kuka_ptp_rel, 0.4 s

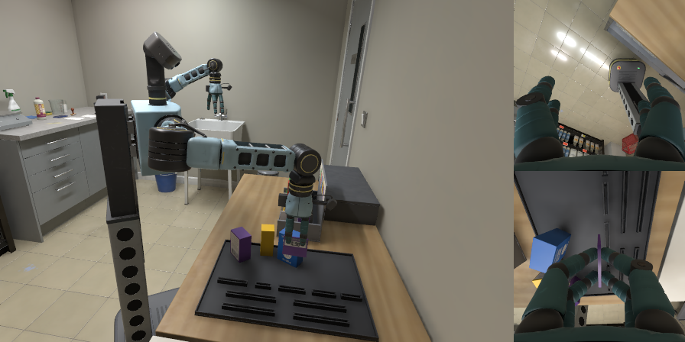R joints 63 110 -69 100 -82 83 -62, 311 -580 1012, 1 -1 -100, -60 -80 0, 0, tips 18 -7 131, 19 8 131, -19 8 131, -19 -7 131. L joints 145 72 -112 104 -66 115 -56, 380 359 1221, 0 0 -100, 0 -100 0, 112, tips 19 66 131, 19 -66 131, -19 -66 131, -19 66 131. Torso joints 732. Base. Camera -73 -1109 1431, 41 85 -34, 90 -42 4

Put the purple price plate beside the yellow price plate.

R: PTP_REL {A1 -1.14, A2 -11.59, A3 7.88, A4 8.47, A5 -3.30, A6 6.17, A7 38.17}
L: PTP_REL {A1 0.05, A2 0.06, A3 0.03, A4 0.09, A5 0.02, A6 0.04, A7 0.06}
